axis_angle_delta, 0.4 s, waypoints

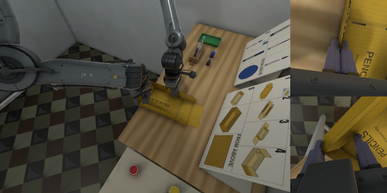R 311 -147 841, 3 6 -100, 52 85 7, 57. L 439 -23 827, 24 -2 -97, 7 -100 4, 5. Base. Camera 530 -448 1445, -30 45 -84, 86 50 -4

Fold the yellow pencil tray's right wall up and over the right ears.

right position: -0.1 0.3 -0.1; rotation: 0.02 0.00 1.00 3.6; gripper: 5.7
left position: -0.1 -0.1 -0.1; rotation: -0.17 -0.60 -0.78 0.3; gripper: 0.0
base: 0.0 0.0 0.0
